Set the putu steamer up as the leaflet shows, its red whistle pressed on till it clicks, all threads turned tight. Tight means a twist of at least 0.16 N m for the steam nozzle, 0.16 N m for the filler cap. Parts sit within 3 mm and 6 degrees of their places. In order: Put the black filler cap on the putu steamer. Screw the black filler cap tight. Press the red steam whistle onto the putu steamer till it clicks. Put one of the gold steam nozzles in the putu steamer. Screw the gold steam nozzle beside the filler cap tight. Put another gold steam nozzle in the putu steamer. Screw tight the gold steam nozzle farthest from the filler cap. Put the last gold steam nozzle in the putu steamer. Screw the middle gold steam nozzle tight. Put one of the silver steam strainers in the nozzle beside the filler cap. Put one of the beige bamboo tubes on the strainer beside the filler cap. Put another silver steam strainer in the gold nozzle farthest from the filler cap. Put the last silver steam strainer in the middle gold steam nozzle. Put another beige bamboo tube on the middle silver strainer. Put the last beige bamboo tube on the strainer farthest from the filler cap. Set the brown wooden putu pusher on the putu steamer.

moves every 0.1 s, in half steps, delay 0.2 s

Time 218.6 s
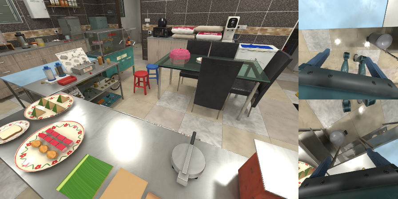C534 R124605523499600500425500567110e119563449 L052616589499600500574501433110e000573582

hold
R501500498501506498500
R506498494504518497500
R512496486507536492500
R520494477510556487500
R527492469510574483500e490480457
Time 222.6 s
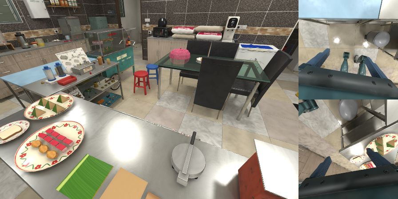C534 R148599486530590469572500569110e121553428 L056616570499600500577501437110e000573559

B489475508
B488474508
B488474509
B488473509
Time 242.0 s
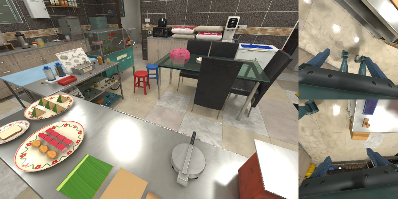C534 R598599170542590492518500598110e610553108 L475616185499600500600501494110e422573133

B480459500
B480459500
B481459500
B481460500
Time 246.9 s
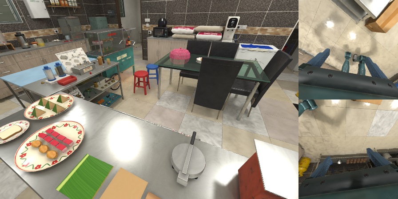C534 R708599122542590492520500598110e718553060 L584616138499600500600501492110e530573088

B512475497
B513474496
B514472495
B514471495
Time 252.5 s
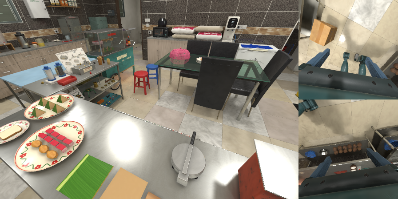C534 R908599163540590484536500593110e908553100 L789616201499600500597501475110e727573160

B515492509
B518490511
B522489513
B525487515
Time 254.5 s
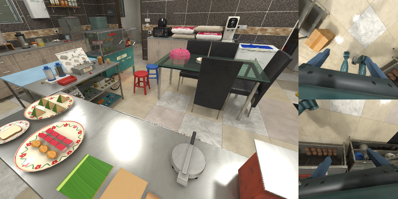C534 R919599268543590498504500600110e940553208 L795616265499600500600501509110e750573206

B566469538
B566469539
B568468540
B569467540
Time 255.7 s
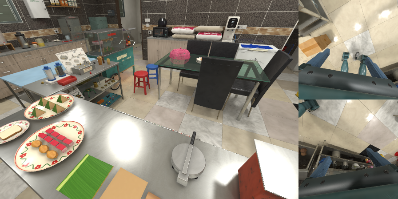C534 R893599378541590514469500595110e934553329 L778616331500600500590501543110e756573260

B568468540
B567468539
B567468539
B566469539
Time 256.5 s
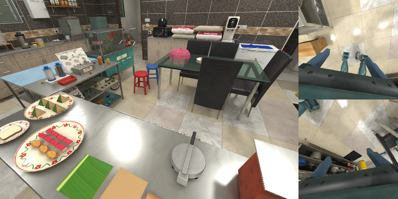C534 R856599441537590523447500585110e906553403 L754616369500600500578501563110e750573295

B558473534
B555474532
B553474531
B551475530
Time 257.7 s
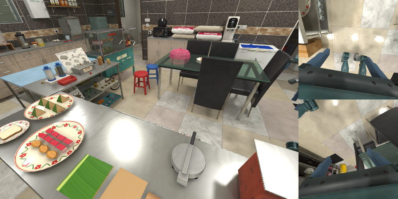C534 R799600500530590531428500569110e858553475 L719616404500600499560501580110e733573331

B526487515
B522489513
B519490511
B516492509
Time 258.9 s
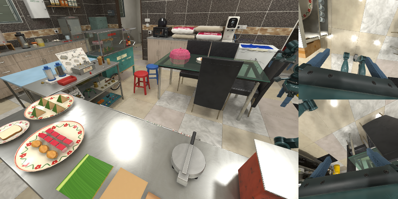C534 R781599513527590533423500563110e841553493 L708616411500600499554501584110e727573341

R493500496500484500500
R483500493500464500500
R468500484500436500500
R455502477498410499500
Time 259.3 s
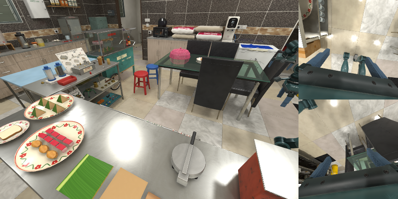C534 R779599512523590536415500553110e842553493 L708616412500600499554501584110e727573341

R448502471498394499500e527510517
R444502469498388499500e527516522
R444502464498386499500e524524527
R445504462498388499500e518532533
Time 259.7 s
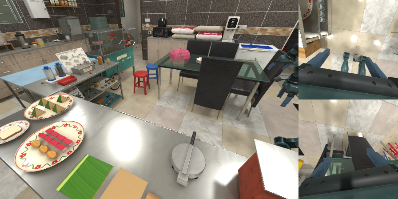C534 R768600506493591541401500483110e846555497 L708616412500600499554501584110e727573341

R450502463498390499500e512536532
R453502465500398500500e502536529
R466502471500422500500e497528521
R479500481500450500500
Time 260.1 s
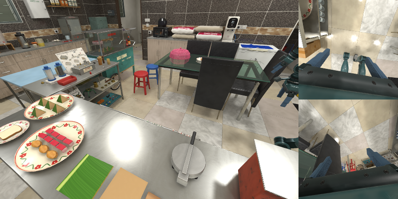C534 R758600498466591523444500417110e848562504 L708616412500600499554501584110e727573341

R492500491500476500500
hold
hold
hold
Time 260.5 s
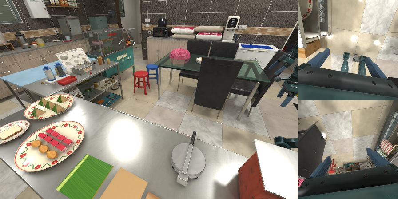C534 R755600496461591514465500406110e848565505 L708616412500600499554501584110e727573341

B502500500
B507500500
B513500501
R497502501 B518500501
B523500501
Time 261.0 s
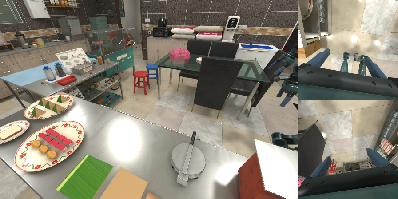C534 R753600497461591515464500407110e846565507 L706616413500600499554501584110e725573342

B527500501
B532499502
B537499502
B542500502
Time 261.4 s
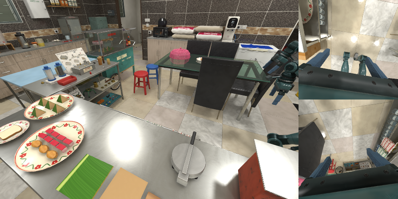C534 R743600503461591514465500406110e835565513 L696616418500600499553501585110e716573348

B546500502
B550500503
B553499503
B557499503
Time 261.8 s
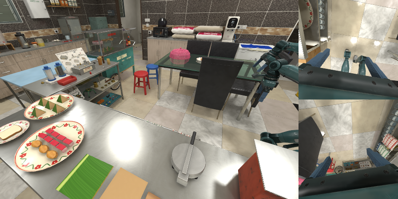C534 R726600513461591514465500406110e818565523 L679616428500600499553501585110e700573357

B561499503
B564500503
B566500503
B569499503
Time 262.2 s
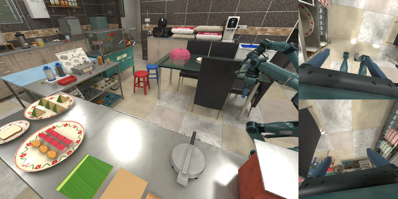C534 R703600526461591514466500406110e795565537 L657616440500600499552501586110e678573370

B571499504
B573499504
B574500504
B575500504
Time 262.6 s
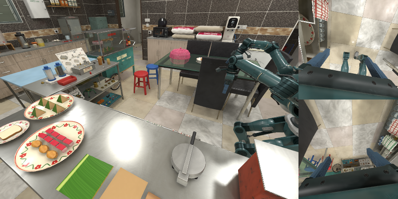C534 R676600541461591513467500406110e768565553 L631616455500600499551501586110e653573384

B575499504
B576499504
B576499504
B576499504
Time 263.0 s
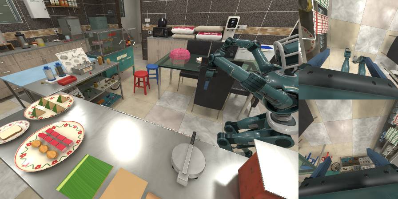C534 R647600556461591513468500405110e739565570 L604616470500600499550501587110e626573400

B575499503
B574500503
B572500504
B571500504
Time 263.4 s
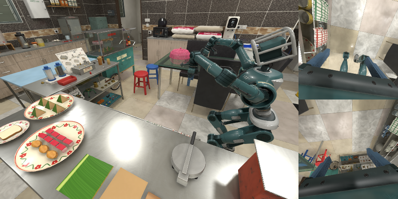C534 R618600571461591512469500405110e710565586 L575616485500600499549501587110e599573415

B569499504
B566499503
B563499503
B560500503
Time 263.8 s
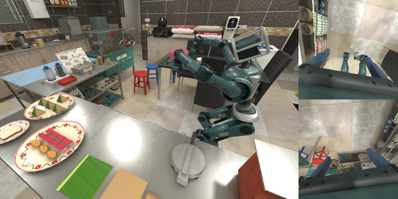C534 R591600585461591512470500404110e683565600 L549616498500600499548501588110e574573428

B557500503
B553499503
B549499502
B545499502
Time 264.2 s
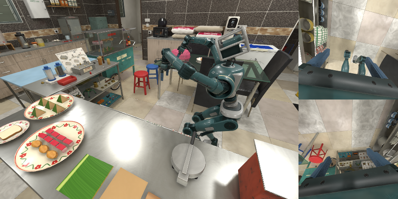C534 R569600596461591512471500404110e661565612 L528616508500600499547501588110e553573439

B541500502
B536500502
B532500502
B527500502
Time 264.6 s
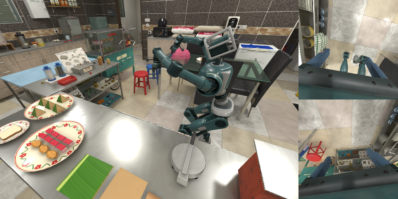C534 R552600604461591511472500404110e644565621 L512616516500600499547501588110e537573447

B522500501
B517500500
B511499500
B506499501
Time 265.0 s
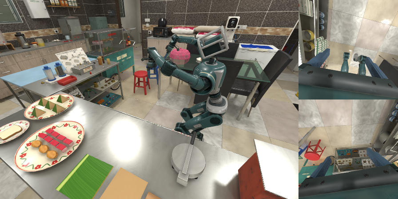C534 R543600608461591511472500404110e635565626 L503616520500600499546501589110e529573451

B503500501
B505500500
B509500499
B515500500
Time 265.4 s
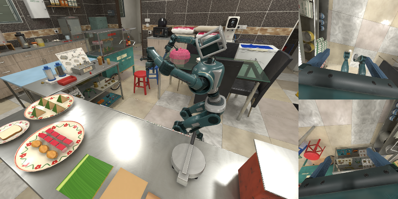C534 R541600609460591511472500404110e633565627 L502616521500600499546501589110e527573452

B521499500
B527499500
B532499499
B537499499
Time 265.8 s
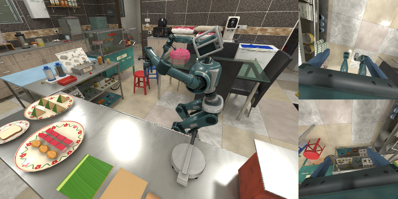C534 R534600613460591511472500404110e626565631 L494616526500600499546501589110e520573456

B541498499
B545498500
B549498500
B554499499
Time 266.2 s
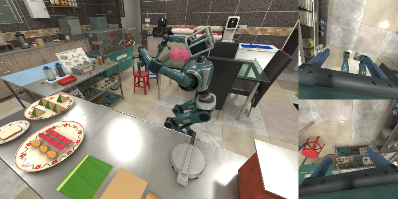C534 R520600622460591511472500404110e611565639 L479616534500600499547501588110e505573465

B558498499
B561498499
B564498499
B567498499
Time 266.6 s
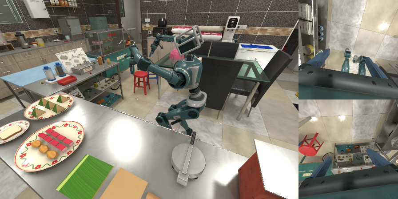C534 R499600634460591512472500404110e590565651 L458616547500600499547501588110e483573477

B569497499
B571497499
B573498499
B574498499
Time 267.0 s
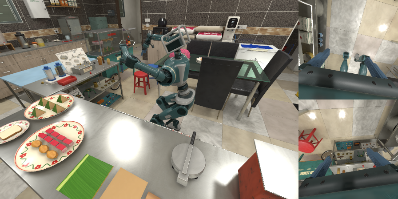C534 R473600649460591512471500404110e565565666 L433616562500600499547501588110e457573493

B575497499
B575497499
B575497499
B575498499
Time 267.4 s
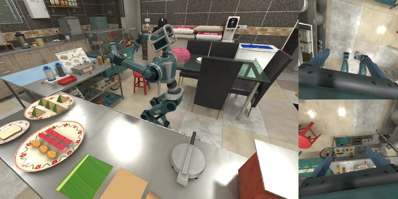C534 R446600666461591512471500404110e538565682 L405616578500600499547501588110e429573509

B574498499
B573498499
B572497499
B570497499
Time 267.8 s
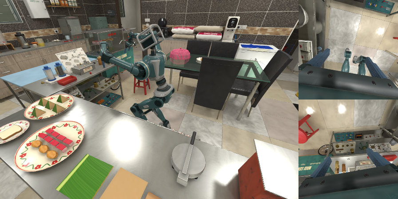C534 R418600682461591512471500404110e510565698 L377616594500600499548501588110e402573525

B568497499
B565498499
B562498499
B558498499
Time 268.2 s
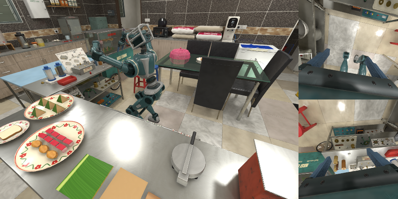C534 R393600697461591512471500404110e485565713 L352616610500600499548501588110e376573540

B554498499
B551499500
B547499500
B542498499
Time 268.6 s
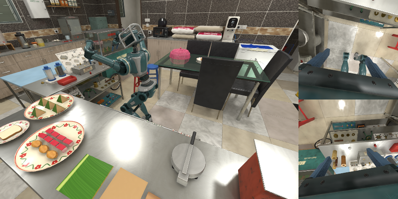C534 R373600709461591512470500404110e465565725 L332616622500600499548501588110e356573552

B537498499
B532499500
B528499500
B522499500
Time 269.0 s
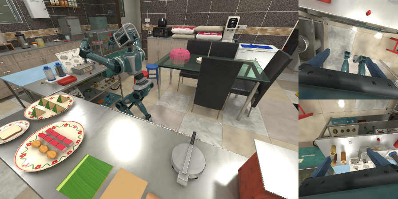C534 R359600718461591512470500405110e451565733 L317616631500600499548501588110e341573561

B517500499
B511500500
B506500500
hold
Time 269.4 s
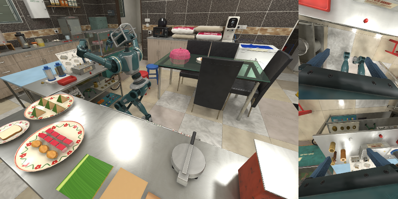C534 R352600721461591512470500405110e445565737 L311616635500600499548501588110e335573565

hold
hold
hold
hold
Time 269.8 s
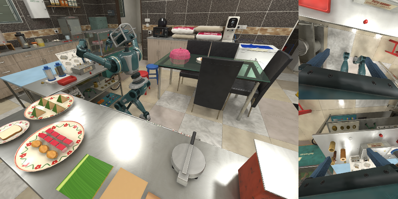C534 R352600722461591512470500405110e444565737 L310616635500600499548501588110e334573565

R500496500 L500496500
R500484500e500484500 L500484500e500484500
R500468500e500466500 L500468500e500466500
R500454500e500456500 L500454500e500456500
R500446500e499454497 L500446500e501454503
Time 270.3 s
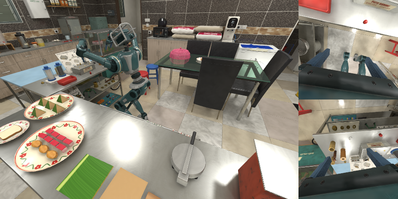C534 R352596722461591512470500405110e444561737 L310612635500600499548501588110e334569565

R500448500e499456497 L500448500e501454503
R500456500e500458500 L500456500e500458500
R500458500e500458500 L500460500e500458500
R500462500e500458500 L500462500e500458500
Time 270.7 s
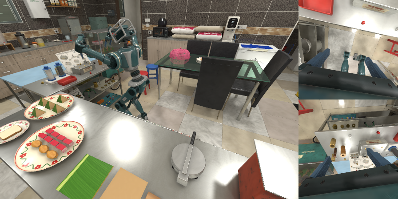C534 R352586722461591512470500405110e444552737 L310602635500600499548501588110e335560565

R501460498e500458500 L500460500e500458500
R500460500e500458500 L500458500e500458500
R500462500e499460502 L500462500e498460499
R500472500e501464503 L500472500e497464498
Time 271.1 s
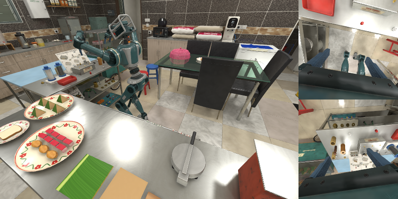C534 R352577722461591512470500405110e444543737 L310593635500600499548501588110e335550565

hold
hold
hold
hold
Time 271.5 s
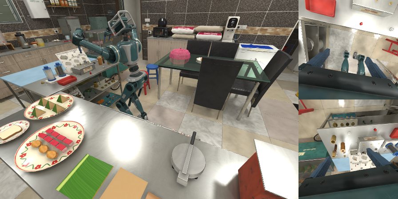C534 R352574722461591512470500405110e444538737 L310590635500600499548501588110e334546565

hold
hold
B502498504
B505494512
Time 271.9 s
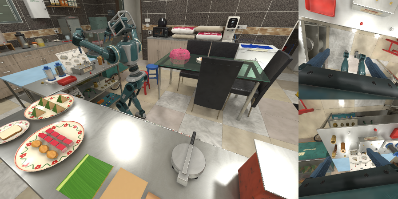C534 R352574722461591512470500405110e444538737 L310589635500600499548501588110e334546565

B509488522
B514484530
B518480538
B521476545
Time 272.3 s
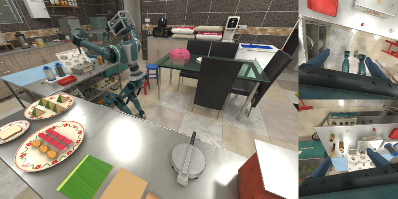C534 R346573722460591510476500403110e436538743 L309589633500600499543501590110e336546565

B524473552
B527470558
B529468562
B531466566
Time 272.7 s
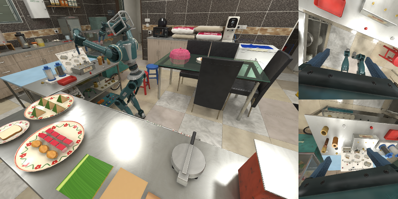C534 R327574721459591504490500400110e414538755 L304589627500600499529501596110e342546564

B533465569
B534464571
R498500499 B534464571
B532464569
